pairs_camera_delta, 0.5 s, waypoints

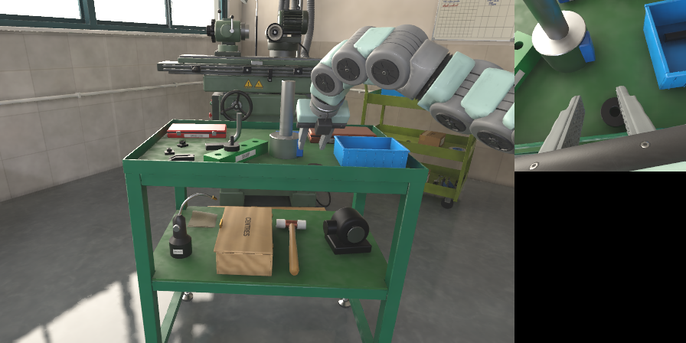R 139 -71 873, -5 48 88, 100 0 5, 43. Base. Camera 316, 2 -93 -35

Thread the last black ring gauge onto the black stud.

position x=+12 y=+4 z=+0 rotation rx=-0.1 ry=+1.3 rz=+0.4 grip=+17 | base forward=+0 left=+0 turn_left=+0.0
